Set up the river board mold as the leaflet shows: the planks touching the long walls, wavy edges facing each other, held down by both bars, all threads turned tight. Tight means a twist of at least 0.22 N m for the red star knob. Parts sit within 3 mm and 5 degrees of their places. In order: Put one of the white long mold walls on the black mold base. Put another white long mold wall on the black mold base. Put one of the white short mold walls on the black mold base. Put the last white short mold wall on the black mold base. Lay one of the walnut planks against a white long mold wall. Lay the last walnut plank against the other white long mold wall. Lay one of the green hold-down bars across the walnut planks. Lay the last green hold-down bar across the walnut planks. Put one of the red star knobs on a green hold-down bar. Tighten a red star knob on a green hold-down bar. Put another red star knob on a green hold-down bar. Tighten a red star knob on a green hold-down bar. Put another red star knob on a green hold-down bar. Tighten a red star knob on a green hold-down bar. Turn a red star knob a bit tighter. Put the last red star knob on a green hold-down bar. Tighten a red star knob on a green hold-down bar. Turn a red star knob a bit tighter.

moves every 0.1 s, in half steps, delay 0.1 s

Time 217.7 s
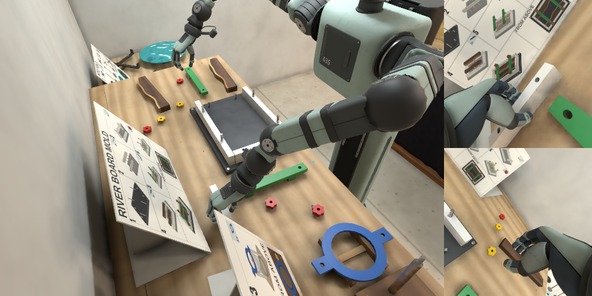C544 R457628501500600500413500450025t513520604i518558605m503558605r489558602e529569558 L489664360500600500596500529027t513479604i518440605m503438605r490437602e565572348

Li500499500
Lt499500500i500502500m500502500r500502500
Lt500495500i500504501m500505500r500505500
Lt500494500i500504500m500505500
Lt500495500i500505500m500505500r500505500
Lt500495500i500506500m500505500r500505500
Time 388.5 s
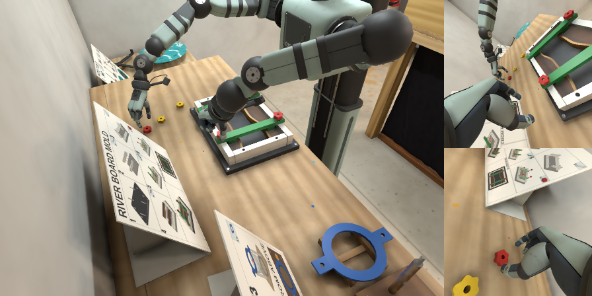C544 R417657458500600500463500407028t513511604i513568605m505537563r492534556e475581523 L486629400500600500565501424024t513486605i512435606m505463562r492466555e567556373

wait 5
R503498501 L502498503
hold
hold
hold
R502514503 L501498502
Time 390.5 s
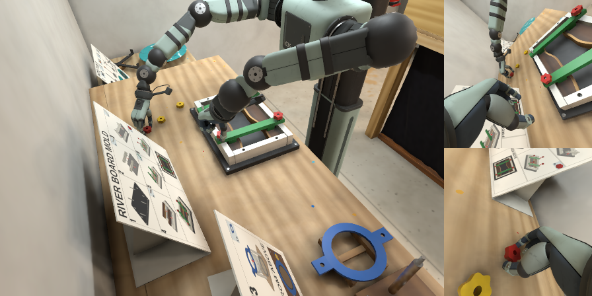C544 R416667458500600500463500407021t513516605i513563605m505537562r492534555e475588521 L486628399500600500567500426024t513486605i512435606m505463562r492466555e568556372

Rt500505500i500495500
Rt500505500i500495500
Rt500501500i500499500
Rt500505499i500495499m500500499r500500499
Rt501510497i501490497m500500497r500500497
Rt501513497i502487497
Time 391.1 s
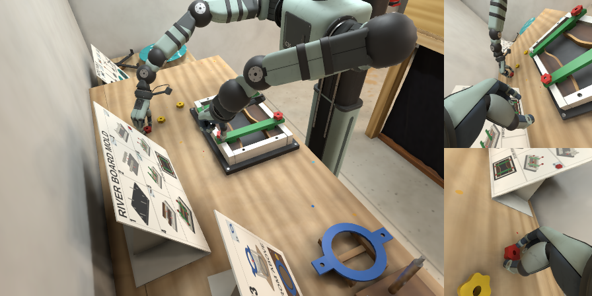C544 R416667458500600500463500407014t513520604i513558605m505537561r492534554e475588521 L486628399500600500567500426024t513486605i512435606m505463562r492466555e568556372

Rt501512497m500500497
Rt501513497i502487497m500500497r500500498
Rr500500498
Rm500500497r500500498
hold
R502490503m500500497r500500498
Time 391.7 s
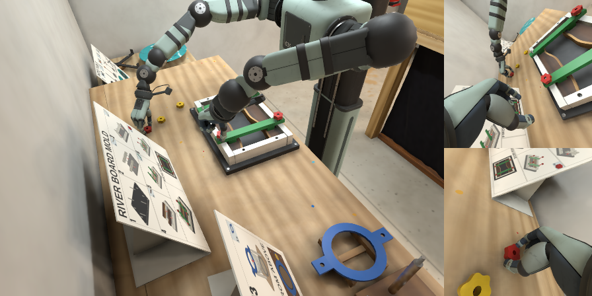C544 R416667458500600500463500407014t513520604i513557605m505537556r492534551e475588521 L486628399500600500567500426024t513486605i512435606m505463562r492466555e568556372

R504474502
R506452503500498500500
R514436504500494500500i501488497m500501499r500501498
R531430505501486502500e504450526
R556434509501476502500
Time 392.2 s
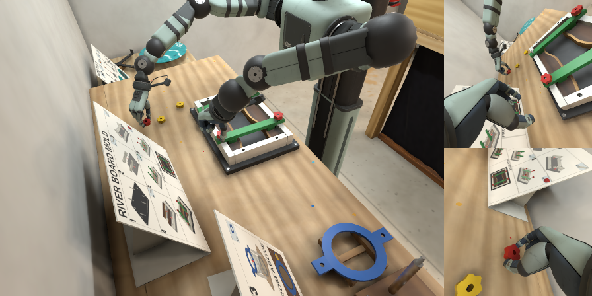C544 R419655459500600500468500405014t513521604i513558605m505537553r492535548e475578526 L486629399500600500567500426024t513486605i512435606m505463562r492466555e568557372

R573444510500470500500
R582460512500466500500m500500499r500501499
R584472513500464500500
R582480512502466499500
R582482512502466499500
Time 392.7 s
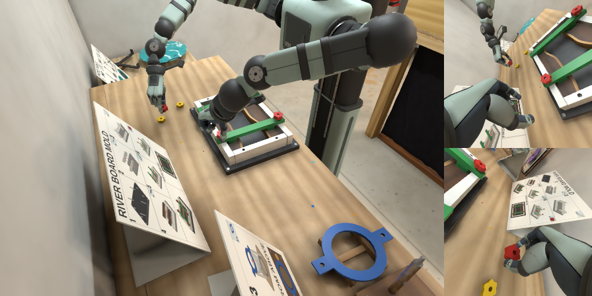C544 R440645462499600500498500400014t513521604i513558605m505538552r492536547e478564536 L486628400500600500567500426024t513486605i512435606m505463562r492466555e568557372

R583480511500466500500
R584482513499466498500
R584482513499464498500e510480517
R579486512500466500500e507486512
R569492510502472499500
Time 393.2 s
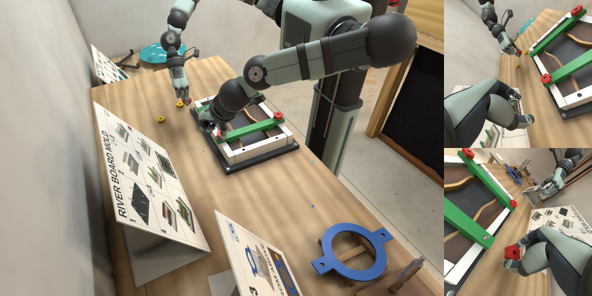C544 R462641465499600499529500404014t513521604i513558605m505538552r492536547e482557542 L486628400500600500567500426024t513486605i512435606m505463562r492466555e568557372

R555500507502478499500
R538510505500484500500
R521514504500490500500
R511514503
R505508501
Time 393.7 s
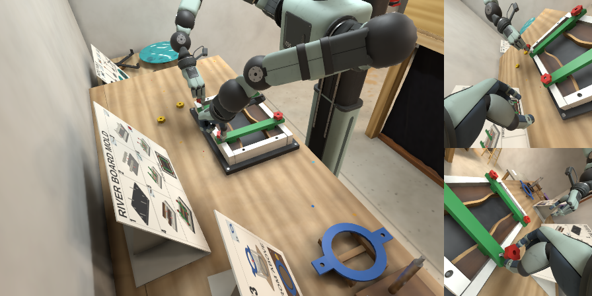C544 R471643466499600500542500409014t513521604i513558605m505538552r492536547e482556542 L486628399500600500567500426024t513486605i512435606m505463562r492466555e568557372

R504504502
hold
hold
hold
R501502502
R502506499
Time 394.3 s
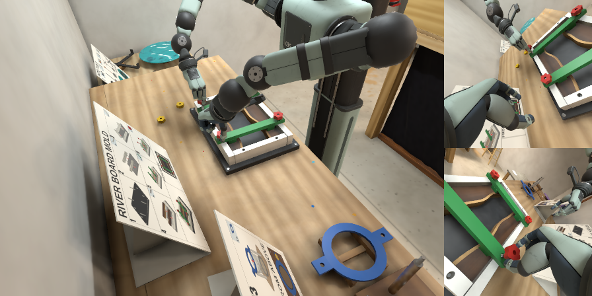C544 R471644466500600500542500409014t513521604i513558605m505538552r492536547e482557542 L486628399500600500567500426024t513486605i512435606m505463562r492466555e568556372

R503508498
R503508501
R501508502
R501510502
R501510502
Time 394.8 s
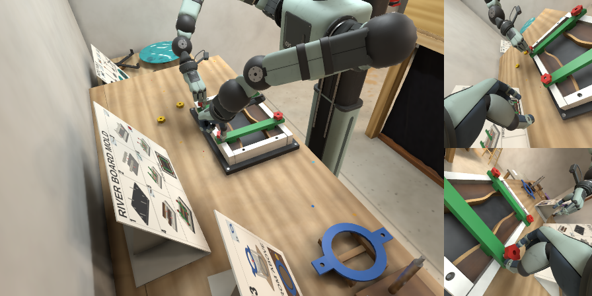C544 R471646465500600500542500409014t513521604i513558605m505538552r492536547e481558541 L486628399500600500567500426024t513486605i512435606m505463562r492466555e568556372

R501508502
R503506501
hold
R501498502
hold
hold
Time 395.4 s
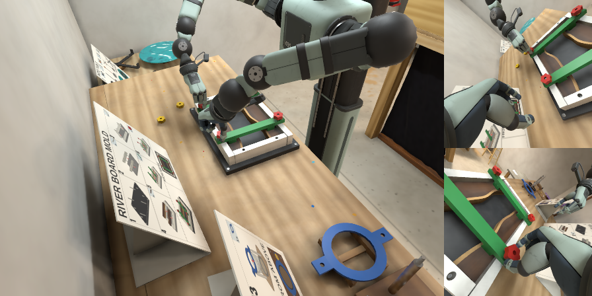C544 R471648465500600500542500409014t513520604i513557605m505538552r492536547e481559540 L486628399500600500567500426024t513486605i512435606m505463562r492466555e568557372

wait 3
R503500501t501510498i501491498
Rt500503499i500497499
Rt500499500i500501500
hold
Ri500501500
Rt500499500i500501500
Rt500497500i500503500
Rt500495500i500505500m500499503r500499502
Rt500496500m500500505r500498505
Rt500498500m500500506r500498505
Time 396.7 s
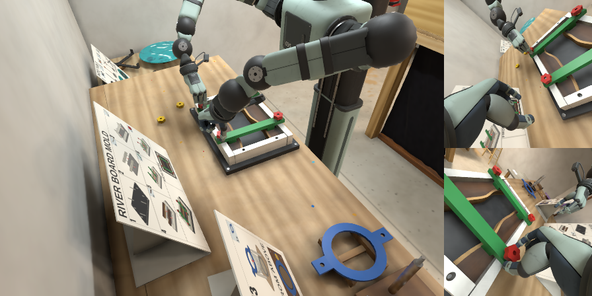C544 R471648465500600500542500409022t513515605i513563605m505537554r492535548e481559540 L486628399500600500567500426024t513486605i512435606m505463562r492466555e568556372

R502498503m500500505r500499505
R499496510t500498500i500502500m500500505r500500504
R495494515t500499500r500500503
R481496516t500496500i500504500m500500502r500500502
R466498518t500499500i500502500
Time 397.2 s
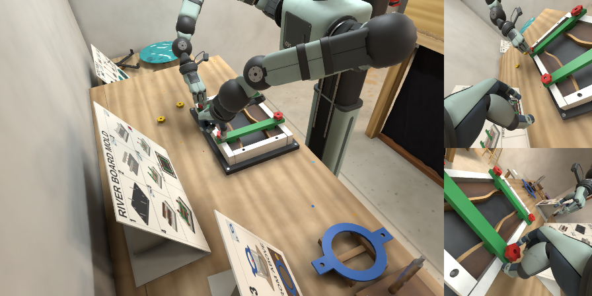C544 R470647467500600500542500409026t513513605i513566605m505537562r492534555e481558542 L486628399500600500567500426024t513486605i512435606m505463562r492466555e568556372

R466500529t500496500i500503500
R474500543500500500500i500499500
R494500550t500494500i500501500
R516500546t500496500i501497501
R536500530t500497500
